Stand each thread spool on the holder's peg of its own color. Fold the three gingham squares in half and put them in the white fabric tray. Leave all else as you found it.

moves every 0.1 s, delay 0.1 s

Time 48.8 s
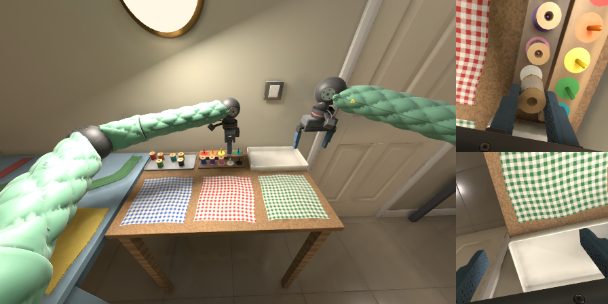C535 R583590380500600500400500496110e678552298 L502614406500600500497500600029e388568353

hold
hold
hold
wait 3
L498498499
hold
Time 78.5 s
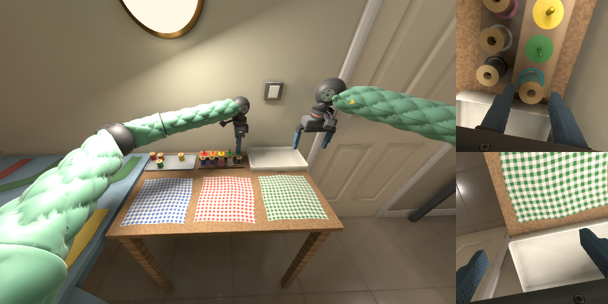C535 R583591380500600500400500496110e678552298 L513615421500600500498500600041e403568358

L464491492
L463496492
L463499492499500500500e474503490
L461498491e471501488
L460498491e471503487
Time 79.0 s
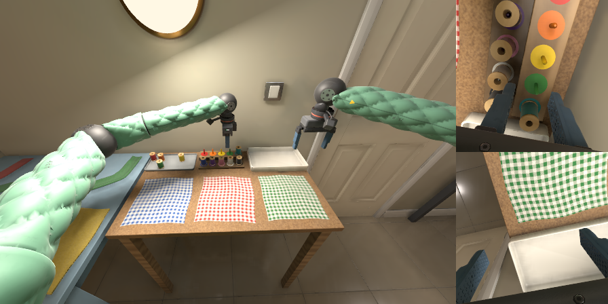C535 R583591380500600500400500496110e678552298 L497612418500600500498500600041e389568353

L458500491e469504485
L457500490
L456499490
L455499490
L455500490
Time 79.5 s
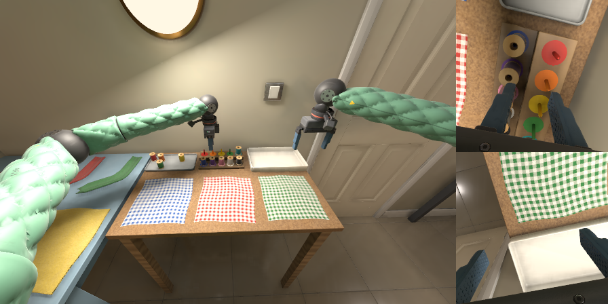C535 R583591380500600500400500496110e678552298 L476613414500600500498500600041e370568344

L455500490e470500480
L455500490
L456499491
L457500491
L459500491
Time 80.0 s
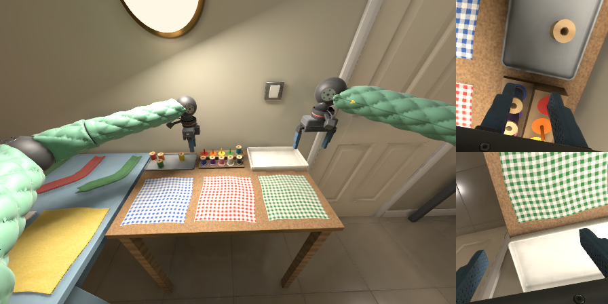C535 R584590380500600500400500496110e678552298 L454612409500600500498500600041e353567333

L460501491
L462500491e481501481
L464501492e481498481
L466500492
L467502493
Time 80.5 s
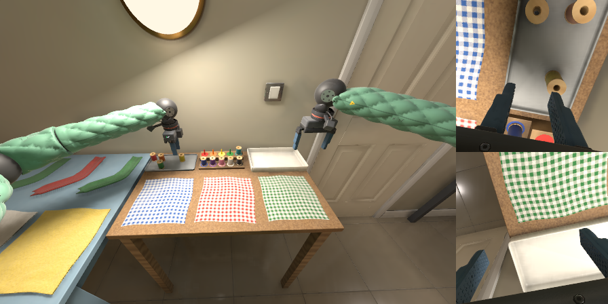C535 R584591380500600500400500496110e679552298 L434614406500600500498500600041e341568321

L470501494
L471505493
L474507493
L478508495
L483509496
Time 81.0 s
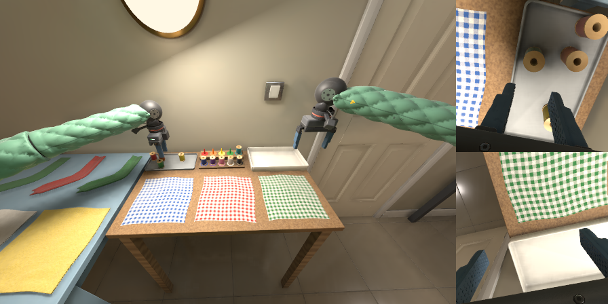C535 R584590380500600500400500496110e679552298 L419615403500600500498500600041e332568311

L488508497
L492506497
L495504498
hold
L499500499
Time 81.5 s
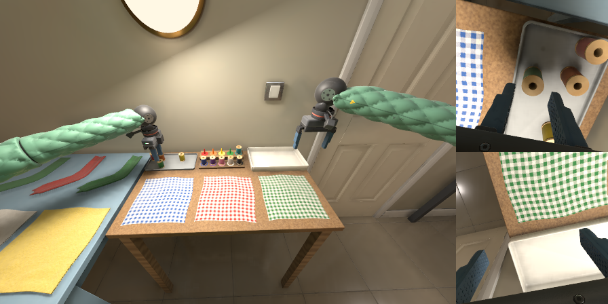C535 R584590380500600500400500496110e679552298 L413620402500600499498501600041e329569307

hold
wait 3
L501499499
hold
hold
hold
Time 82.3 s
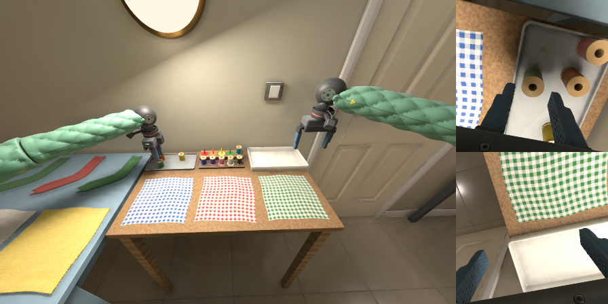C535 R584590380500600500400500496110e679552298 L413620402500600499498501600041e329570307

L500501499
L499503499
L499506499501499500500
L499508499
L500510499
L500510499e505503506
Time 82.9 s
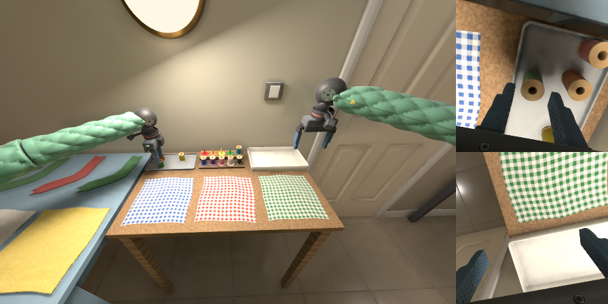C535 R584590380500600500400500496110e679552298 L413623402500600500497500600041e329571306

L500509499
L500506499
L500505499
L500503499
hold
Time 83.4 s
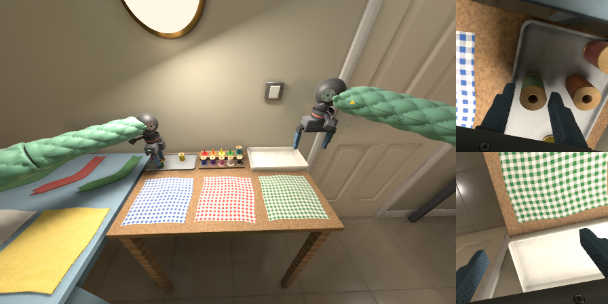C535 R584591380500600500400500496110e679552298 L413628402500600500497500600041e329572306

hold
L499499499500500500493
hold
hold
L500498499500500500493
L500498499500500500493
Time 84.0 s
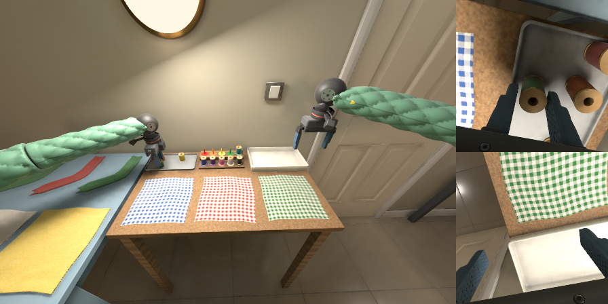C535 R584591380500600500400500496110e679552298 L413629401500600500497500600034e329572306

L500498499500500500493
L500499499
hold
L500499499500500500493
L500499499500500500504
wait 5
L499492499
L499485499
L500477499
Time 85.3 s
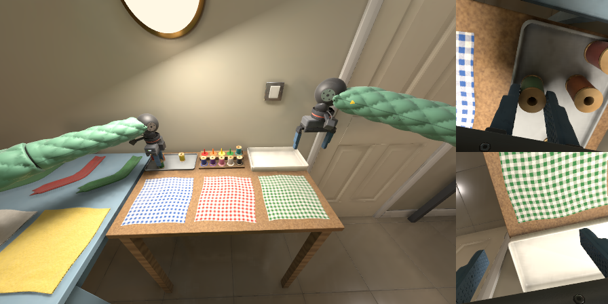C535 R584591380500600500400500496110e679552298 L413628401500600500497500600029e329572306

L501473499
L503473500
L507476501
L516479503e512492517
L525481505
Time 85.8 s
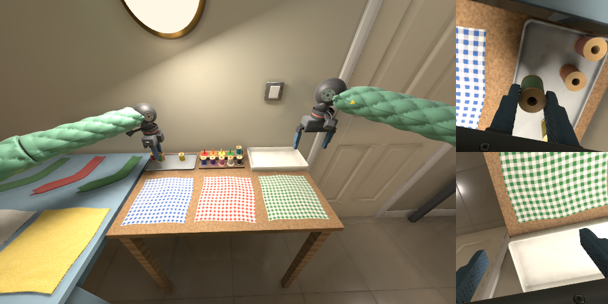C535 R584591380500600500400500496110e679552298 L415615402500600500497500600029e331567309

L531485505
L533490506
L534492507
L536493507
L538493507
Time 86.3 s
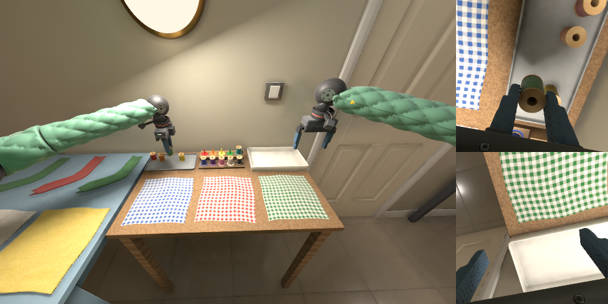C535 R584591380500600500400500496110e679552298 L430610405500600500497500600029e338566318

L539493507e528498528
L540493508
L542494508501501500500
L542495508
L542495508
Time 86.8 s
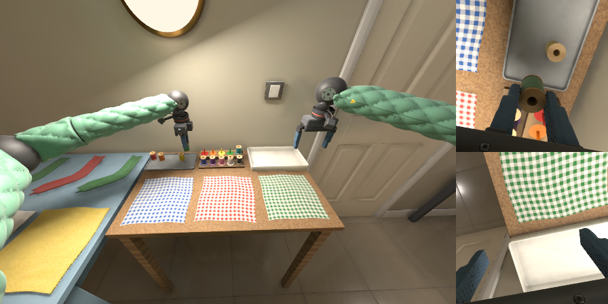C535 R584590380500600500400500496110e678552298 L450606409500600500497500600029e351564331

L541495508e536501526
L541496508e538499526
L540496508e536500523
L538498507e535503521
L537497507e534501519
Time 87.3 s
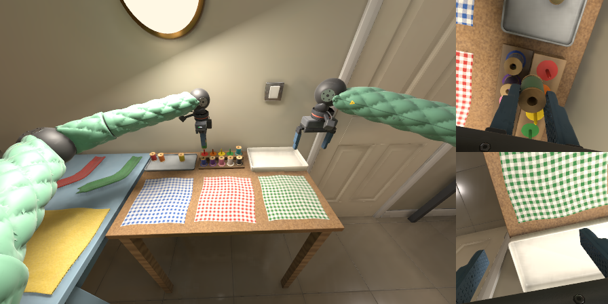C535 R584591380500600500400500496110e678552298 L472606414499600500498500600029e368565343

L535498506e534501518
L533497506e534502517
L530499506e532504515
L528500506e530504513
L525502504e527503511
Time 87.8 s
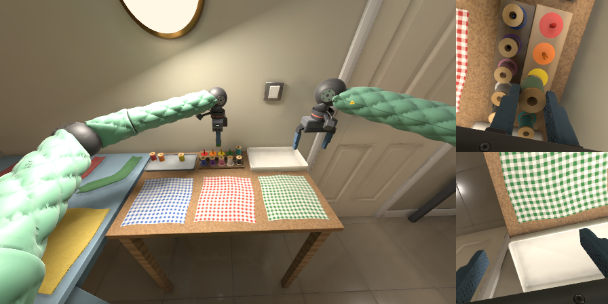C535 R583591380500600500400500496110e678552298 L489605418500600500498500600029e383564351

L523504503e526505510
L519504503e524506509
L514505503e519505507
L509505502
L505504500
